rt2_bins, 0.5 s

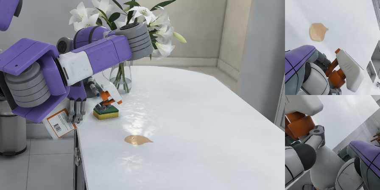R 311 -118 138, -1 22 -97, -48 -86 -19, 49, tips 16 15 124, 22 80 126, 4 79 126, -12 78 121. L 387 -173 189, -57 -82 -9, -55 30 78, 40, tips 16 -28 123, 19 -88 126, 4 -78 124, -12 -86 122. Camera -601 -916 660, 81 48 -34, 53 -85 8

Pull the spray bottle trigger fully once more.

0 128 128 128 128 128 128 164 128 128 128 128 128 128 128 128 128 128 128 128 128 128 128 128 128 128 192 127 136 133 128 125 128 128 128 129 128 132 128
